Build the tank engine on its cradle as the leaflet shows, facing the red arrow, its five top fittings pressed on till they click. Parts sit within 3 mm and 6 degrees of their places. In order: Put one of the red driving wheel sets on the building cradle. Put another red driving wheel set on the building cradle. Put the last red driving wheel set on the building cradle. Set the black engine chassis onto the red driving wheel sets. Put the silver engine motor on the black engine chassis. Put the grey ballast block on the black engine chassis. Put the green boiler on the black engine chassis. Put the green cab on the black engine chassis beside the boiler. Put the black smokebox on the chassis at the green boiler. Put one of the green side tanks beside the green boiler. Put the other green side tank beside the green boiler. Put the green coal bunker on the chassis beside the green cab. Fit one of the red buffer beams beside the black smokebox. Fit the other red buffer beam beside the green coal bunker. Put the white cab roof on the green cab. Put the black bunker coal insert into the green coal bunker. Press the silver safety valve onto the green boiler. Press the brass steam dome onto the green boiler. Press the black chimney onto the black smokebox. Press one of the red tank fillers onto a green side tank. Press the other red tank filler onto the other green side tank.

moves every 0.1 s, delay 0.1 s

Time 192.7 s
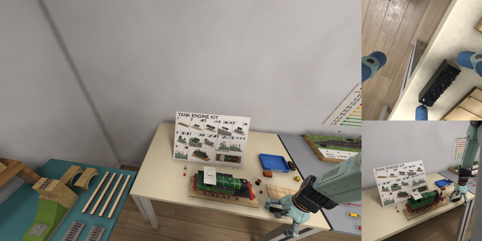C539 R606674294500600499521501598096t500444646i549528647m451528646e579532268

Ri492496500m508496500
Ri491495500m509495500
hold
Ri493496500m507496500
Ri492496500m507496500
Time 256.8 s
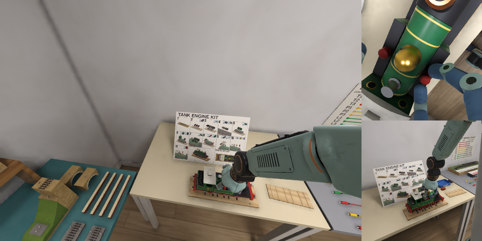C539 R544648316496598520484519403061t500420646i516507648m483508649e549517252

R500493500i500500501
R500485500i502502500m500501500
R500476499i503503500m499502499
R500468500i503503499m498503499
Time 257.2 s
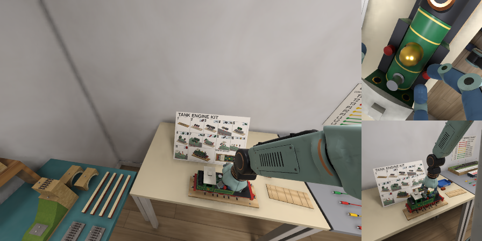C539 R544642316496598520484519403062t500420646i517508648m484508648e549515246

R500460500
R500455500i501501499m499501499
R500456500i500501499
R500460500
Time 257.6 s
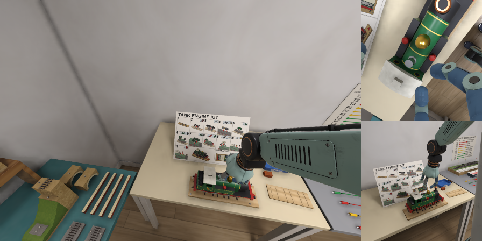C539 R544623316496598521484520403065t500420646i518510647m482510647e549511232

R500467500
R500473500
R500480500
R500487500
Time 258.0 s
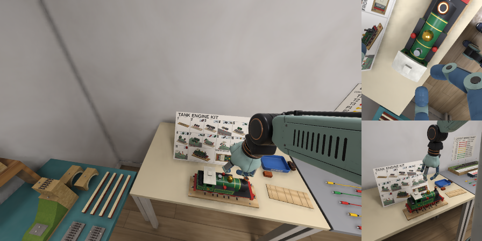C539 R544611316496598520484520403065t500420646i518510647m482510647e550510225

R500493501
hold
hold
hold
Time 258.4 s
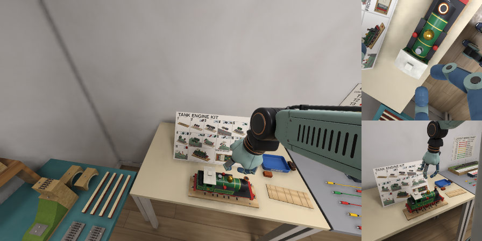C539 R544609316496598520484519403065t500420646i518510647m482510647e550510224

hold
hold
hold
hold
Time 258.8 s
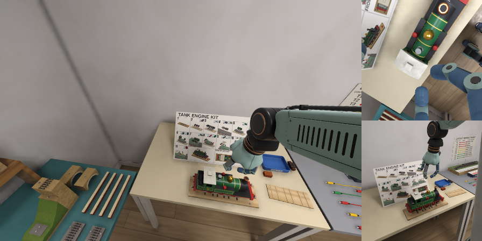C539 R544609316496598520484519403065t500420646i518510647m482510647e550510225

hold
hold
hold
hold
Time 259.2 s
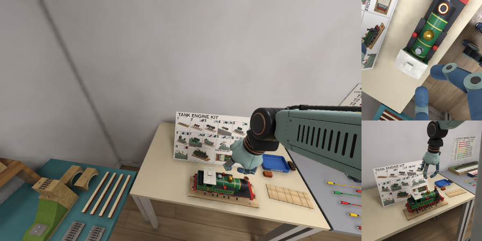C539 R544609316496598520484519403065t500420646i518510647m482510647e550510225

done
